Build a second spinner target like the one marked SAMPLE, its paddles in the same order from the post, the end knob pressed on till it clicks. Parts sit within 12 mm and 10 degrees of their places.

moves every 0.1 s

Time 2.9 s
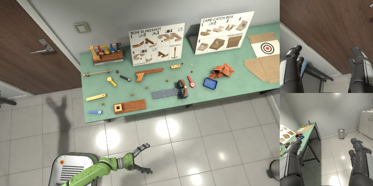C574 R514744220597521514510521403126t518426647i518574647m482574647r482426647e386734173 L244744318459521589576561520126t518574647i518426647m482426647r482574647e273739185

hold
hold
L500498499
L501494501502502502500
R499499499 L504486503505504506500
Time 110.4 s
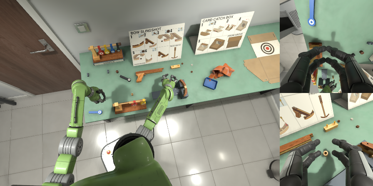C574 R560783364524562574595501468030t518477646i518523646m482523646r482477646e506731252 L434760317525597505481500598000t519506646i518493646m482492646r482504646e412710237

hold
hold
hold
R499504499500499499500
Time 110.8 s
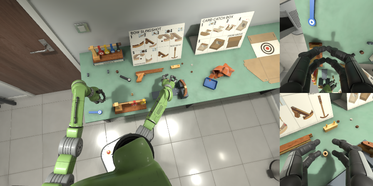C574 R560784364525561575595500468030t518477646i518523646m482523646r482477646e505731252 L434760317525597505481500598000t519506646i518493646m482492646r482504646e412710237

R498509500
R498513501
R498514501
R498514499
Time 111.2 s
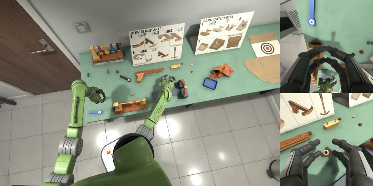C574 R559789365525562575595500469030t518477646i518523646m482523646r482477646e506732253 L434760317525597505481500598000t519506646i518493646m482492646r482504646e412710237

R499511498
R500505498
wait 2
R499499499t500502500i500498500m500498500r500502500
Rt500504500i500496500m500496500r500504500
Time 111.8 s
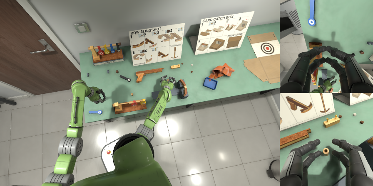C574 R559792365525561575595500469030t518477646i518523646m482523646r482477646e506732253 L434760317525597505481500598000t519506646i518493646m482492646r482504646e412710237

Rt500504500m500496500
Rt500504500i500496500m500496500r500504500
Rt500504500i500496500m500496500r500504500
Rt500504500i500496500m500496500r500504500
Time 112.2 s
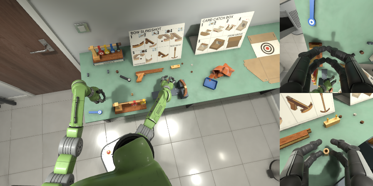C574 R559792365525561575595500469020t518482646i518518646m482518646r482482646e506732253 L434760317525597505481500598000t519506646i518493646m482492646r482504646e412710237

Rt500504500i500496500m500496500r500504500
Rt500504500i500496500m500496500r500504500
Rt500504500i500496500m500496500r500504500
Rt500504500i500496500m500501500r500499500
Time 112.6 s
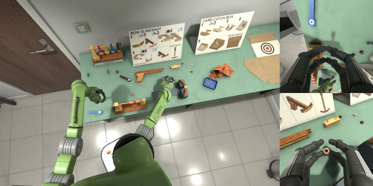C574 R559792365525561575595500469010t518487646i518513646m482515647r482485647e506732253 L434760317525597505481500598000t519506646i518493646m482492646r482504646e412710237

Rt500504500i500496500m500501500r500499500
Rt500504501i500496501
Rt500504500i500496500
Rt500505500i500495500
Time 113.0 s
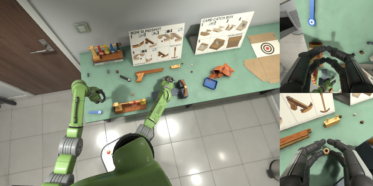C574 R559792365525562575595500469001t518492647i518509647m482516647r482484647e506732253 L434760317525597505481500598000t519506646i518493646m482492646r482504646e412710237

Rt500502499i500497499m500496499r500504499
Rt500507497i500489495m500488496r500512496
Rt500502500i500496500m500495500r500505500
Rt500503499i500494498m500496499r500504499
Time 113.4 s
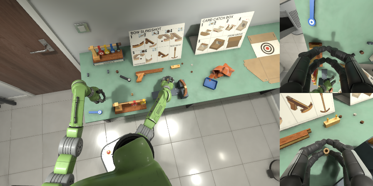C574 R559792365525561575595500469000t518494647i518507647m482514647r482486647e506732253 L434760317525597505481500598000t519506646i518493646m482492646r482504646e412710237

Ri500495498m500496498r500504498 Lr500497499
Rt500504498
hold
Lr500497498
R500497499 L500499497
R500489499 L503501486
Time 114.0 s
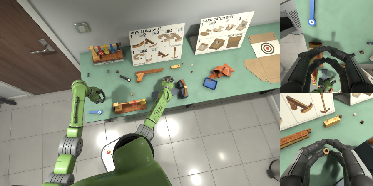C574 R559792365525562575595500469000t518494647i518507647m482514646r482486646e506732253 L434760317525597505481500598000t519506646i518493646m482492646r482505646e412710237

R499481498500500501500t500503499 L507503473
R498474494499501505500 L512505466500501500500
R497473489497502511500 L515504467
R495479482494504520500t500503498i500496498 L517504475
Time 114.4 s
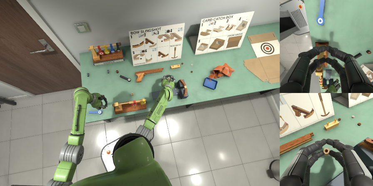C574 R559784364523563574595504468000t518494647i518507647m482514646r482486646e505731251 L438761307525597505482500598000t519506646i518493646m482492646r482505646e413714227

R491488477492505528500 L516503484
R487495472491506534500 L510502493
R484499469491506538500
R480498467491505540500
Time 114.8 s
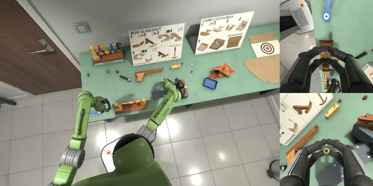C574 R553781352496576564581541457000t518494646i518507647m482514646r482486646e508727251 L443763302525597505482500598000t519506646i518493646m482492646r482505646e414716224

R478495466492504541500t500502499 L499499498
R476489465493503540500
R476485464494501540500
R475481463497499539500
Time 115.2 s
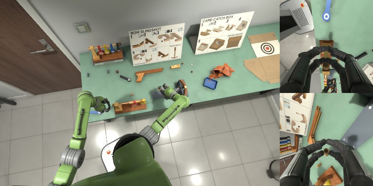C574 R543777339458570558547572448000t518494646i518507646m482514646r482486646e513722250 L443762301525597504482500598000t519506646i518493646m482492646r482505646e414715224

R474481462499498537500 Lr500496499
R472483464501497532500
R471485467502496526500
R472490475502497518500
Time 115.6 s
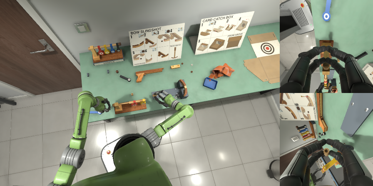C574 R531769324431545557513585449000t518494646i518507646m482514646r482486646e513719247 L443763302525597504482500598000t519506646i518493646m482492646r482505646e414715224

R476495483501498510500
R485498491500498505500
hold
R499499499 Li500503499
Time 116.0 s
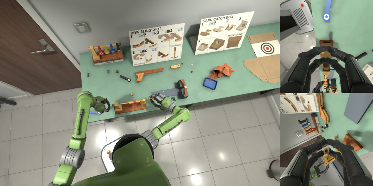C574 R525768320426538556507586450000t518494646i518507646m482514646r482486646e510719245 L443762301525597504482500598000t519506646i518493646m482492646r482505646e414715224

hold
hold
hold
R497497496 L502499499
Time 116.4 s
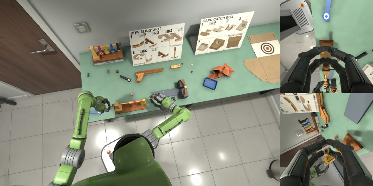C574 R525768320426538555506586450000t518494646i518507646m482514646r482486646e511719245 L443763302525597504482500598000t519506646i518493646m482492646r482505646e414715224

R495496494 L505500500
R493496493500501500500 L507500500
R493496493 L506500500
R493496493 L504499499
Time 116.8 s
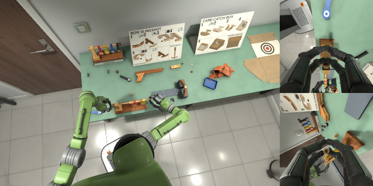C574 R523767318426538556506586450000t518494646i518507646m482514646r482486646e507718243 L445763302525597504482500598000t519506646i518493646m482492646r482505646e415715225

R493497494e493502495
R492498495e493503496 Lr500497498
R491499496
R489498497
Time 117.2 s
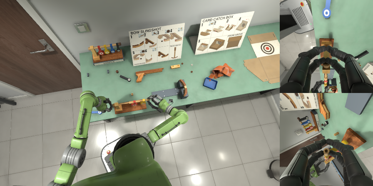C574 R520766317426538556506586450000t518494646i518507646m482514646r482486646e504719241 L446763302525597504482500598000t519506646i518493646m482492646r482505646e415716225

R486499497
R483499496 L501499499
R480498495 L502499499
R480497495
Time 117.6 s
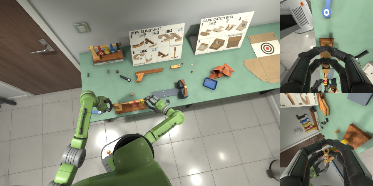C574 R513766316426538556506586450000t518494646i518507646m482514646r482486646e499719238 L447763302525597504482500598000t519506646i518493646m482492646r482505646e416715225

R479498494i500497498
R480499495
R481499495
R483499496
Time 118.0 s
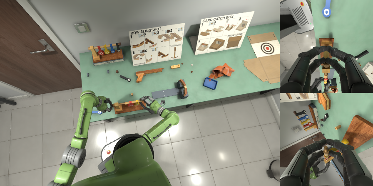C574 R505765314426538556506586450000t518494646i518507646m482514646r482486646e494718233 L447763302525597504482500598000t519506646i518493646m482492646r482505646e416715225

R486499496
R492499497 Li500504498
hold
hold
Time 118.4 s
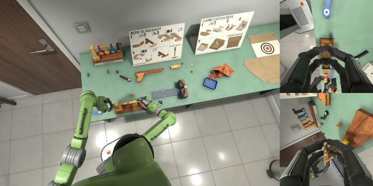C574 R502765313426538556506586450000t518494646i518507646m482514646r482486646e491718231 L447763302525597504482500598000t519506646i518493646m482492646r482505646e416715225

hold
hold
Rt500498499i500501499m500498499r500502499
Rt500490500i500509500m500503500r500498500
Rt500486501i500514501m500506501r500495501 Lr500496499
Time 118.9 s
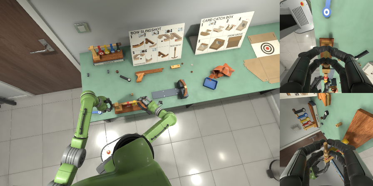C574 R502765313426538556506586450007t518488646i518511646m482515646r482484646e491718232 L447763302525597504482500598000t519506646i518493646m482492646r482505646e416715225

Rt500488501r500495501
Rm500504500r500496500
Rt500498500
hold
Rt500501500i500499500
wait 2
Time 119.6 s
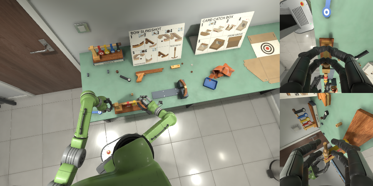C574 R502765313426538556506586450025t518480647i518520647m482520646r482480646e491718232 L447763302525597504482500598000t519506646i518493646m482492646r482504646e416715225

R508496494t500497500i500503500m500503500r500497500 L492496497i500503499
R518491488500501500500i500503500 L483492494
R524483483500502498500 L473491489
R523477481499502497500 L466492484
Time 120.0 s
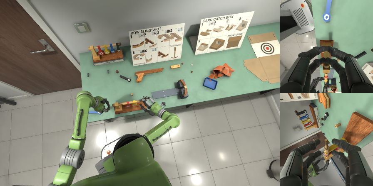C574 R508762310427538557506586449030t518477647i518523647m482523646r482477646e492716233 L441760300525597505482500598000t519506646i518493646m482492646r482504646e413715222

R517476485499502497500 L460495480
R510479491e500495501 L457498478
R502486501501498502500e505501503 L461501479
R498494507502496504500e509503505 L469502482
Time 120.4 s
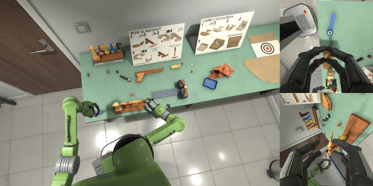C574 R513754306429540558507586449030t518477647i518523647m482523646r482477646e492713233 L425759292526597505482500598000t519506646i518493646m482492646r482504646e408717214

R497499506e507502504 L483501489
Re503501501 L494501496
hold
R500499499
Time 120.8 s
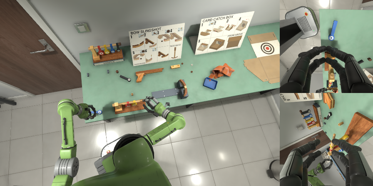C574 R512754308426537556506586450030t518477647i518523647m482523646r482477646e494714234 L420760290525597505482500598000t519506646i518493646m482492646r482504646e407717212

B500501500
B498508500
B494520501
B490535501
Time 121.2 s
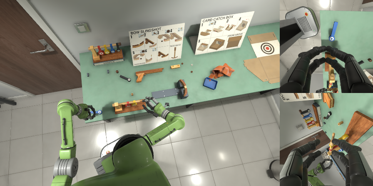C574 R510755307426537556505586450030t518477647i518523647m482523646r482477646e491714231 L419760288525597504482501598000t519506646i518493646m482492646r482504646e405717209

B487547501
L495498494501500499500 B485556501
B484559501
B484558501
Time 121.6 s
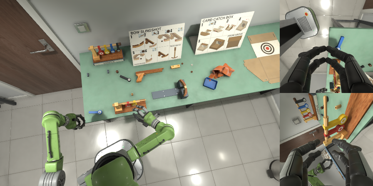C574 R495754293426537556506587450030t518477647i518523647m482523646r482477646e474714216 L403760274525597505482500598000t519506646i518493646m482492646r482504646e389717194

B486552501
B488543501
B492530501
L504500502 B496515501
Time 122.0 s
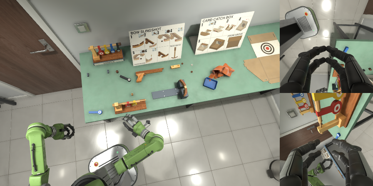C574 R478753277426537556506587450030t518477647i518523647m482523646r482477646e461714204 L387760258526596505481500598000t519506646i518493646m482492646r482504646e375717181

hold
hold
hold
hold
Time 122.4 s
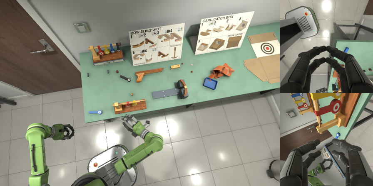C574 R479754278426537556506586450030t518477647i518523647m482523646r482477646e460714203 L387760259525597505481500598000t519506646i518493646m482492646r482504646e374717180

Lr500497499
hold
hold
Lr500497498
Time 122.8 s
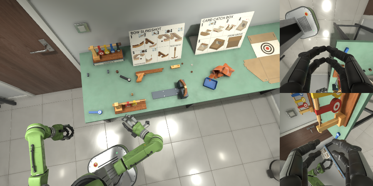C574 R478754277426537556506586450030t518477647i518523647m482523646r482477646e460714203 L386760258525597505481500598000t519506646i518493646m482492646r482505646e374717180

Li500504499
hold
R499497502501498500500
R494488512502492498500 Li500504498
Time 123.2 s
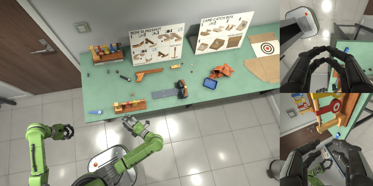C574 R478754278426537556506586450030t518477647i518523647m482523646r482477646e461714203 L387760258525597505481500598000t519506646i518493646m482492646r482505646e374717180

R489479522504485496500
R483474531507478494500
R479474535509473492500
R474476536511469489500
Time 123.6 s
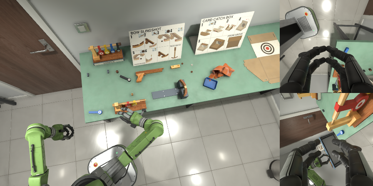C574 R471745289415540536526589463030t518477647i518523647m482523646r482477646e470711212 L387760258525597505481500598000t519506646i518493646m482492646r482505646e374717180

R471482532514467487500
R468489526516467486500
R467496520517467485500
R466501515519467483500 Li500503499
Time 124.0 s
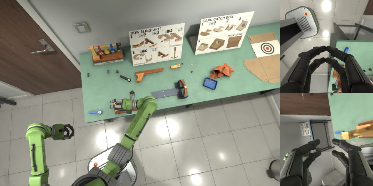C574 R459741300415552504552585500030t518477647i518523647m482523646r482477646e476707229 L387760258525597505481500598000t519506646i518493646m482492646r482505646e374717180

R466506511520468483500e490494524
R467510508521469483500e485495517
R467514505521469484500e482498512 Lr500496499
R466517503522468484500e480507507 Le500500501
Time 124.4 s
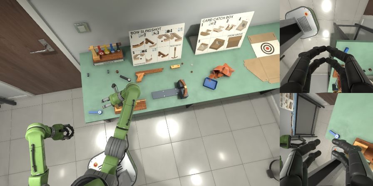C574 R447745303429570488560568543030t518477647i518523647m482523646r482477646e470705237 L387760258525597505481500598000t519506646i518493646m482492646r482505646e374717180

R465520501522468483500
R464523499522469483500
R462526497521469483500
R462532494519470482500
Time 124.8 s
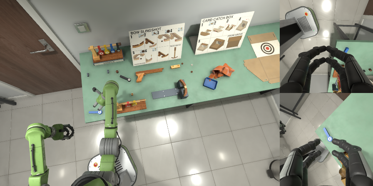C574 R431756304458590486539532587030t518477647i518523647m482523646r482477646e461713237 L387760258525597505481500598000t519506646i518493646m482492646r482505646e374717180

R463537492518472481500
R465543489515474481500
R470546488512478483500
R477547488509484485500
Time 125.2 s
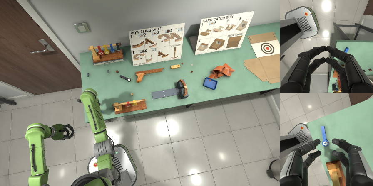C574 R418773301487599495508506600030t518477647i518523647m482523646r482477646e452724232 L386760258525597505481500598000t519506646i518493646m482492646r482505646e374717180

R485544489506489488500
R492536492503494492500
R497526495502498496500
R499513497501500499500
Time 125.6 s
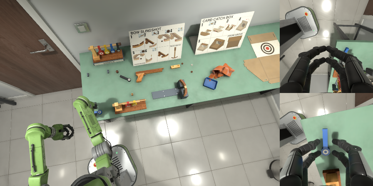C574 R414789298500600500497500600030t518477647i518523647m482523646r482477646e449729229 L386760258525597505481500598000t519506646i518493646m482492646r482505646e374717180

hold
hold
hold
R500506498
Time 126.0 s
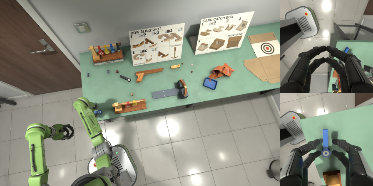C574 R414790298500600500498500600030t518477647i518523647m482523646r482477646e449729229 L387760258525597505481500598000t519506646i518493646m482492646r482505646e374717180

R500513497 Lr500497498
R500517497
R500515498
R500509499
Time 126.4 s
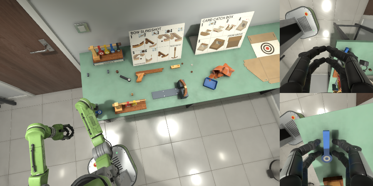C574 R414796297500600500498500600030t518477647i518523647m482523646r482477646e449731228 L386760258525597505481500598000t519506646i518493646m482492646r482505646e374717180

hold
hold
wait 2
Rt500503500i500497500m500498500r500502500
Rt500505500i500494500m500496500r500505500
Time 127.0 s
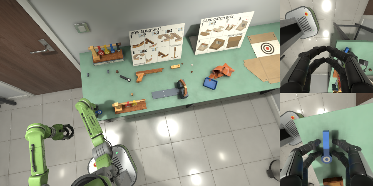C574 R414797297500600500498500600028t518478647i518522647m482522646r482478646e449731228 L386760258525597505481500598000t519506646i518493646m482492646r482505646e374717180

Rt500505500m500496500
Rt500505500i500494500m500496500r500505500
Rt500505500i500494500m500496500r500505500
Rt500505500i500494500m500496500r500505500
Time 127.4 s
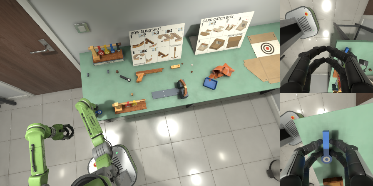C574 R414796297500600500498500600015t518485647i518515647m482518646r482484647e449731228 L386760258525597505481500598000t519506646i518493646m482492646r482505646e374717180

Rt500505500i500494500m500496500r500505500
Rt500500499i500499499m500496500r500505500
Rt500500499m500495500r500500499
R500500499t500508497i500488495m500491497r500509496
Rt500516494i500478491m500483492r500518492 Lr500496499
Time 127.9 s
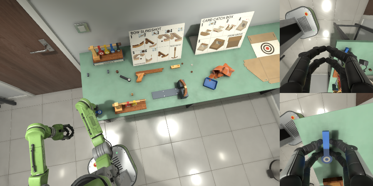C574 R414797297500600500498500600013t518485646i518514647m482514647r482485646e449731228 L386760258525597505481500598000t519506646i518493646m482492646r482505646e374717180

Rt500521491i500471486m500476487r500527487
hold
Rt500519491
hold
hold
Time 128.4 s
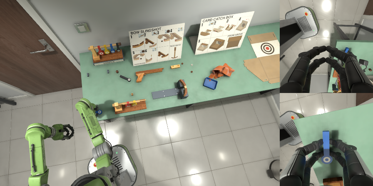C574 R414797297500600500498500600010t518487646i518513647m482513646r482487646e449731228 L386760258525597505481500598000t519506646i518493646m482492646r482505646e374717180

R500490499
R500479499
R502467500500499498500
R505459501501498496500 L502499500
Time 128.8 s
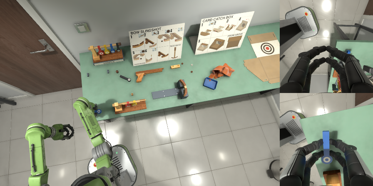C574 R414787297501600501497499600010t518487646i518513647m482513646r482487646e449729228 L387760258525597505481500598000t519506646i518493646m482492646r482505646e374717180

R510451504502497494500 L511500508501500500500
R517447506502497493500 L523501518503500500500
R526447509503498494500 L534501527505500501500
R534448511504500497500 L540500533507500501500
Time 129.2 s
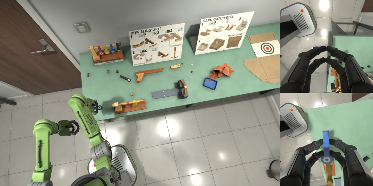C574 R421769300508600505493496600010t518487646i518513647m482513646r482487646e449723229 L394760265525597508481497598000t519506646i518493646m482492646r482504646e376717185

R542451512505502501500 L545501537508500501500
R547455513505505505500 L547501538509500501500
R552460512506507508500 L548501538509500502500
R555463512507509511500 L549500537510500502500
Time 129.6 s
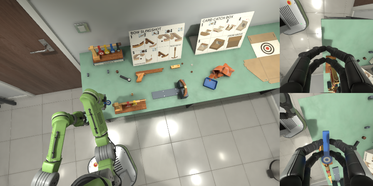C574 R439751306502599512500488599010t518487646i518513647m482513646r482487646e456718229 L412761281523596517482487598000t519506646i518493646m482492646r482504646e383716196

R557468511508510513500 L550500536509499501500r500497498
R559472511509511515500 L550500534508499500500
R561478510510512516500 L547500530507500500500
R562482508511513518500 L543500524506500501500
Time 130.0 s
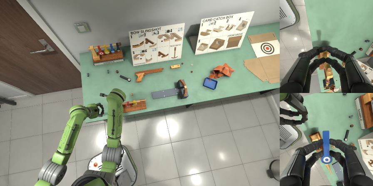C574 R466738312481594528521476595010t518487646i518513647m482513646r482487646e465716227 L435762297521594527482477596000t519506646i518493646m482492646r482505646e393712207

R563487506512515519500 L535500517
R564492503513516519500 L526499511
R564499501513518519500 L514499505502500499500
R563505499513519520500
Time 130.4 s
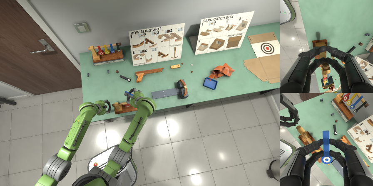C574 R492736314465580549550471582010t518487646i518513647m482513646r482487646e474717225 L444762302520593529482474595000t519506646i518493646m482492646r482505646e400707213

R561514497513521521500
R558523495513523521500
R552534493512525521500
R545542492510526520500
